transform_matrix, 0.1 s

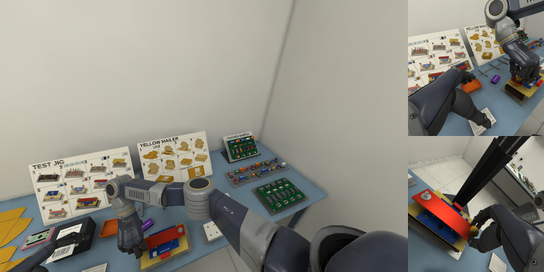R 408 111 104, 0 0 -100, -99 -13 0, 25, tips 15 26 124, 24 66 126, 6 67 125, -10 40 66, -21 39 59. L 412 303 147, -1 -56 -83, -94 29 -19, 96, tips 15 12 123, 21 -106 124, 4 -106 125, -13 -107 122, -28 -104 102. Base. Camera 118 -29 715, 80 -30 -53, -35 -94 0
right matrix: 0.128 -0.992 -0.005 0.408 -0.992 -0.128 0.000 0.111 -0.001 0.005 -1.000 0.104; gripper: 0.025; thumb: 0.015 0.026 0.124; index: 0.024 0.066 0.126; middle: 0.006 0.067 0.125; ring: -0.010 0.040 0.066; little: -0.021 0.039 0.059
left matrix: -0.343 -0.939 -0.005 0.412 -0.776 0.286 -0.563 0.303 0.530 -0.189 -0.827 0.147; gripper: 0.096; thumb: 0.015 0.012 0.123; index: 0.021 -0.106 0.124; middle: 0.004 -0.106 0.125; ring: -0.013 -0.107 0.122; little: -0.028 -0.104 0.102
base: 0.000 0.000 0.000

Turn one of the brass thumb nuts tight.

right matrix: 0.127 -0.992 -0.003 0.408 -0.992 -0.127 0.000 0.111 0.000 0.003 -1.000 0.104; gripper: 0.017; thumb: 0.015 0.031 0.124; index: 0.024 0.063 0.126; middle: 0.006 0.062 0.125
left matrix: -0.342 -0.940 -0.005 0.412 -0.776 0.286 -0.562 0.304 0.530 -0.189 -0.827 0.147
